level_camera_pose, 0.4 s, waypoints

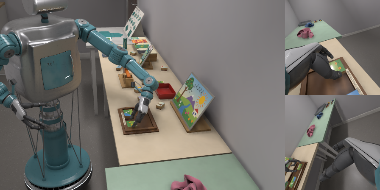R -435 686 1076, 86 36 37, 20 41 -89, 96, tips 15 -12 123, 21 106 124, 4 106 125. L -26 792 1203, -51 85 -11, -21 0 98, 37, tips 15 -11 124, 15 -82 126, 6 -44 73. Base. Camera 842, 1 47 88, 100 -3 0
R391671519586536537520541411096t500500500i500500500m500500500 L494698551449585489479500598037t500500500i500500500m500500500 B500500500

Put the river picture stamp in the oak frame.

R391671519586537537520541411096 L501689562452585478459500591041t500503500i500496500m500500501
